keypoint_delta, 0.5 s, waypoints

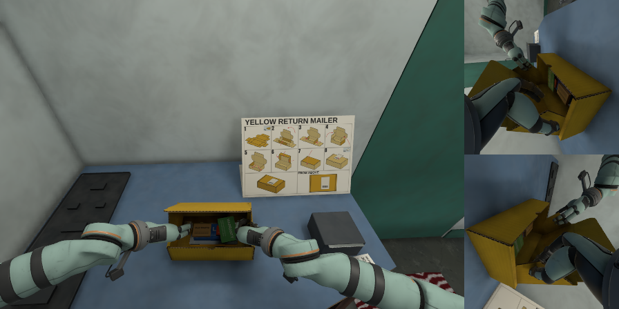R 40 534 350, 0 56 83, -100 -6 4, 0, tips 13 22 104, 17 32 102, 4 35 104. L -158 531 337, 0 71 70, -100 5 -4, 52, tips 13 -7 104, 17 -71 105, 4 -71 105. Base. Head 0 35. Camera 1450, 0 63 78, 100 0 0

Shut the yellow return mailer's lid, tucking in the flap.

R503519492499464521499464521t502512497i498496498m500498499 L452481480504513485495514486t500500500i500500500m500500500 B500500500
